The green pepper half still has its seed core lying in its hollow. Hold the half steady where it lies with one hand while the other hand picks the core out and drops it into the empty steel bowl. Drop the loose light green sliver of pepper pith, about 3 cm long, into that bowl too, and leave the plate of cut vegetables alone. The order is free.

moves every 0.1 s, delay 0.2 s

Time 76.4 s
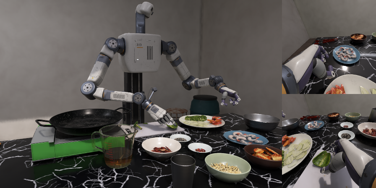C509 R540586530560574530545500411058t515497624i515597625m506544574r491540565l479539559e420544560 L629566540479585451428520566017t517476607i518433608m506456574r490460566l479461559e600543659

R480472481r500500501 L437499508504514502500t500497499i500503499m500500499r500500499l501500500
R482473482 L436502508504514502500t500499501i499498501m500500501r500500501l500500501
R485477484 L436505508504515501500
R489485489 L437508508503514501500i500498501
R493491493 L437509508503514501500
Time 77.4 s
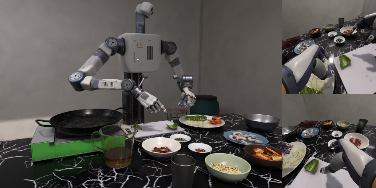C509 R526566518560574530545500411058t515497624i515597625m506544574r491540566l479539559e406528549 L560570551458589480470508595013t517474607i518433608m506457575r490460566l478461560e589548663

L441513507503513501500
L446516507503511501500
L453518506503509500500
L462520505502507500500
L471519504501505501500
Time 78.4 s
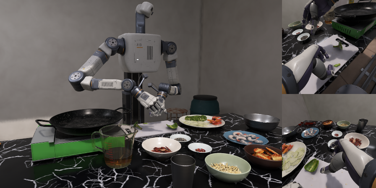C509 R526566518560574530545500411058t515497624i515597625m506544574r491540566l479539559e406528549 L513586558453588501501500600013t517474607i518433608m506457575r490460566l478461560e570556657

hold
L497504500
L494509501
L489516501
L485520501
L486520501
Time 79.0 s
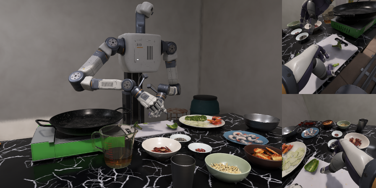C509 R526566518560574530545500411058t515497624i515597625m506544574r491540566l479539559e406528549 L512588558453588501501500600013t517474607i518433608m506457575r490460566l478461560e569556657

L490517501
L494514500
L497511500
L499508500
L499505500
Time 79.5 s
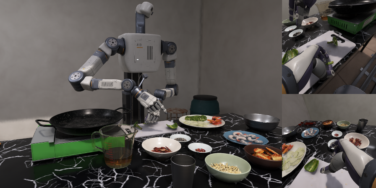C509 R526566518560574530545500411058t515497624i515597625m506544574r491540566l479539559e406528549 L506597558453588501501500600013t517474607i518433608m506457575r490460566l478461560e564557658

L499503500500500501500
hold
R500500500
Li499499500
Lt500495500i500505500
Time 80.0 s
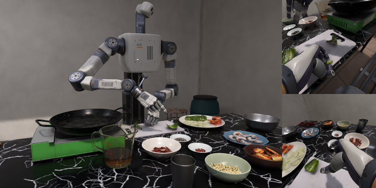C509 R526566518560574530545500411058t515497624i515597625m506544574r491540566l479539559e406528549 L505600558453588500501500600013t517473606i518433608m506457575r490460566l478461560e564557657

hold
hold
Li501505500
Lt500498500i501505500
Li501505500
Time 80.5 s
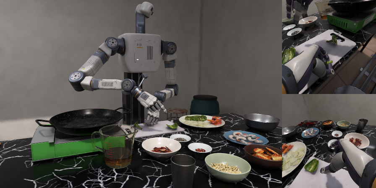C509 R526566518560574530545500411058t515497624i515597625m506544574r491540566l479539559e406528549 L505600558453588500501500600007t518469606i518438608m506457575r490460566l478461560e564557657

Lt500497500i500505500
Lt499497500i500505500
Lt500496500i500502500
Lt500499499i500501499m500500499l501500499
Lt500497498i501503498m500500497r500500497l501500497
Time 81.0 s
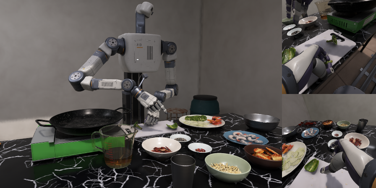C509 R526566518560574530545500411058t515497624i515597625m506544574r491540566l479539559e406528549 L505600558453588500501500600001t518466606i519444608m506457575r490460566l478461560e564557657

Lt500498498
Lt500496498i501504498m500500497r500500497l501500497
Lt500497499m500500497r500500497l501500497
hold
Lm500500497r500500497l500499498
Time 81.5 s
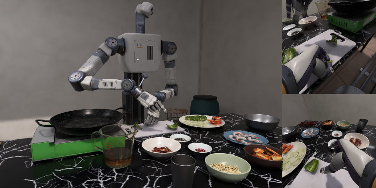C509 R526566518560574530545500411058t515497624i515597625m506544574r491540566l479539559e406528549 L505600558453588500501500600000t518466606i519444607m506457572r490460563l479461557e564557658

hold
Lm500500497r500499498l500499498
L500499500
L500496500
L501489500i500503499m500499498r500499499l500499499
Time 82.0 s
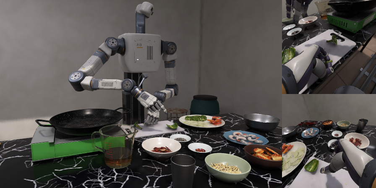C509 R526566518560574530545500411058t515497624i515597625m506544574r491540566l479539559e406528549 L505600558453588500501500600000t518466606i519444607m507456567r490460559l479460554e564557658

L502482499t500498499i500502500m500499500l500499500
L507472497499499500500m500500501r500499501l500500501
L514465493499497499500m500500502
L525463489499494499500l500501502
L535463484498492499500
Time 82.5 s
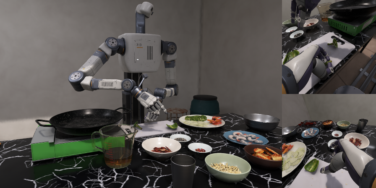C509 R526566518560574530545500411058t515497624i515597625m506544574r491540566l479539559e406528549 L507592558453588500500500600000t518466606i519445608m507456566r490458558l479459553e565557657

L545469481498490499500
L551476480498489499500
L555484479498489499500m500500501r500501501e522497492
L557489479497488499500e522496493
L558491479497487499500
